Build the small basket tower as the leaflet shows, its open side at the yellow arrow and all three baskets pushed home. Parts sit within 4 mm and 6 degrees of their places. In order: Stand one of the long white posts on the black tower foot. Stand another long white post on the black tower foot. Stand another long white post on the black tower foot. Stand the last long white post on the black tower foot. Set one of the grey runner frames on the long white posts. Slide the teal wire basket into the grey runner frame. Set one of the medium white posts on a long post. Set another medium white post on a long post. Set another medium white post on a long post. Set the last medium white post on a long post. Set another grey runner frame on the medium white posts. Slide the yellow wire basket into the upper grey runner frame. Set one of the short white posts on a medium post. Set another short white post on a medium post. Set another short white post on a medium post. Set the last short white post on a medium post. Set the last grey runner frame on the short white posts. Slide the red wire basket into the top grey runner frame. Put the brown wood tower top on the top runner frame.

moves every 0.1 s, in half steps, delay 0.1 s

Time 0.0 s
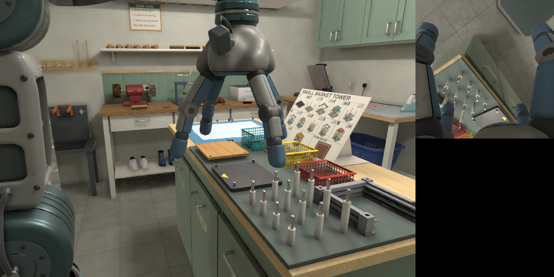C515 R509524355500600500452500588160t500407658i593500658m500593658r407500658e447482327

hold
R500494500
R500480500e500482500
R500464500e500464500
R500454500e500456500
R500454500e501458502
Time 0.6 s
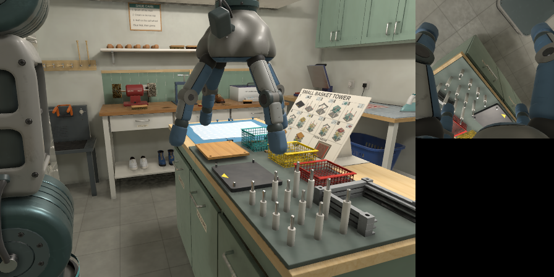C515 R509519355500600500452500588160t500407658i593500658m500593658r407500658e447478327

R500462500e500458500
R500478500e497468497
hold
hold
hold
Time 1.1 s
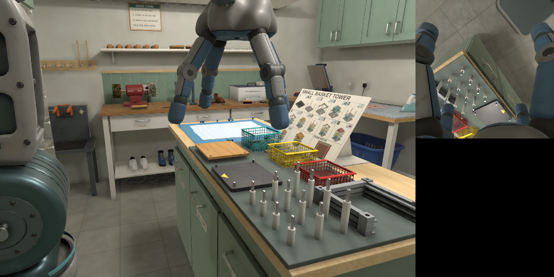C515 R509512355500600500452500588160t500407658i593500658m500593658r407500658e446469326

hold
hold
B501500502
B503500508
B505500517
B508500527
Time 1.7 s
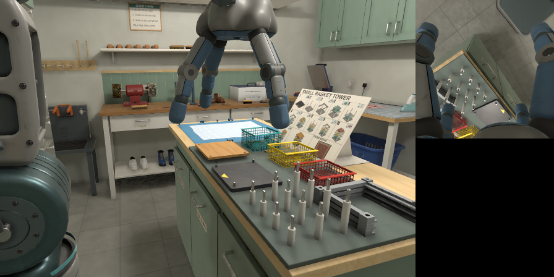C515 R509512356500600500451500587160t500407658i593500658m500593658r407500658e447469327

R500500503 B511500535
B514501543
B516501550
B518501556
B520501561
